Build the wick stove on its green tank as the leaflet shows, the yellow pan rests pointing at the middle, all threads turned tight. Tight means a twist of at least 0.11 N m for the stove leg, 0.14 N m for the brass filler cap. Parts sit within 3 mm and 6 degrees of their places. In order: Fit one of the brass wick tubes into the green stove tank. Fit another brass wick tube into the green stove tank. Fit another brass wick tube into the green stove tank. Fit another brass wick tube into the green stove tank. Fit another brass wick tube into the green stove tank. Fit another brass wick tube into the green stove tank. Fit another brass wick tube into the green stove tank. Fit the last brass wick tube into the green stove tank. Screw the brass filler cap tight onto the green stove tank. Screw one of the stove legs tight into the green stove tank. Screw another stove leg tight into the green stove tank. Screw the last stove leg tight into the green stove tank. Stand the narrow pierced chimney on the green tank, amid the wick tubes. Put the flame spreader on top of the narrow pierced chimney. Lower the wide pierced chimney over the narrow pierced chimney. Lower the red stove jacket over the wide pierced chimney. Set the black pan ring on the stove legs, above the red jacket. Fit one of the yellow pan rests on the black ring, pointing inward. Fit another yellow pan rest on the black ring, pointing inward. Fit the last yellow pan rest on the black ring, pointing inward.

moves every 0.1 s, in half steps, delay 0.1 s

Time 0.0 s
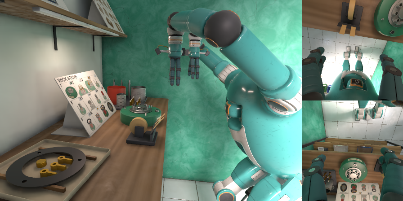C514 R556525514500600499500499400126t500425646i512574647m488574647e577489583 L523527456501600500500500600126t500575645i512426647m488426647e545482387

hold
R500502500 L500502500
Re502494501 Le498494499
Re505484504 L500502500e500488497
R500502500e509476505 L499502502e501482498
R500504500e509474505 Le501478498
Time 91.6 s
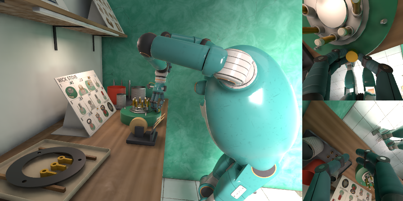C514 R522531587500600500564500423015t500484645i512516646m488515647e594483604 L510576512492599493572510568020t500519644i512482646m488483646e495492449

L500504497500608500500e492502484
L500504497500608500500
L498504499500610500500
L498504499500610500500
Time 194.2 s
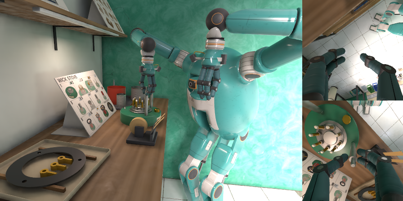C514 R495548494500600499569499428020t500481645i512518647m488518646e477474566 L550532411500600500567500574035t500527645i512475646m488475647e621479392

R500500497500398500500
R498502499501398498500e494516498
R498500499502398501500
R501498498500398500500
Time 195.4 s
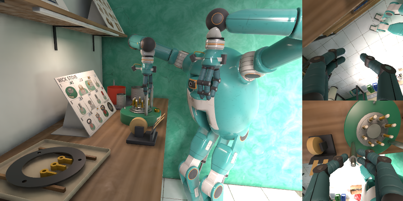C514 R495548493500600499516501599020t500481645i512518647m488518646e474483566 L550532411500600500567500574035t500527645i512475646m488475647e621479392

R500500500500500500500
hold
Rt500503500i500496500m500496500
Rt500504500i500495500m500495500
Ri500495500
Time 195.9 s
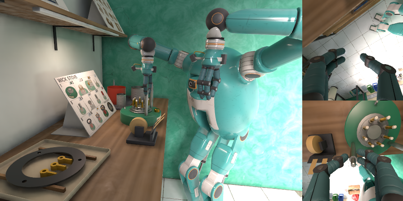C514 R495548493500600499516501599015t500483645i512516647m488516647e474483566 L550532411500600500567500574035t500527645i512475646m488475647e621479392

Rt500504501i500495500m500495500
Rt500501500i500495500m500495500
Rt500499500i500495500m500498500
Rt500505498i500497498m500497498
Rt500515494i500491496m500490496
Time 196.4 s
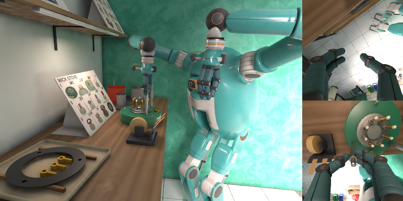C514 R495548493500600499516501599010t500484645i512511647m488512647e474483566 L550532411500600500567500574035t500527645i512475646m488475647e621479392

Rt500523489i500485493m500484493
Rt500524488i500483492m500482492
R500500500500508500500m500482491
R500500500500544500500
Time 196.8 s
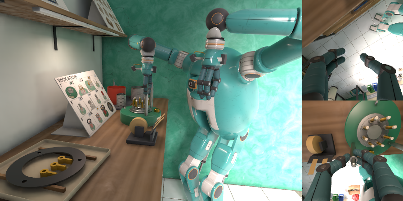C514 R495548493500600499518501598006t500488645i512509646m488511646e474483566 L550532411500600500567500574035t500527645i512475646m488475647e621479392

R500500500500584500500e505486496
R500500503500602500500m500482492
R500500503500604500500
R502500501500604500500e506480502
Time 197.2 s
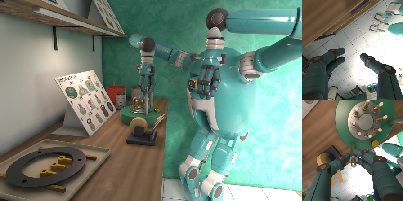C514 R495548493500600499571500570005t500487645i512509646m488511646e474481566 L550532411500600500567500574035t500527645i512475646m488475647e621479392

R502500501500606500500
R502500501500606500500
R500500500500606500500e507486501
R501500498499604502500
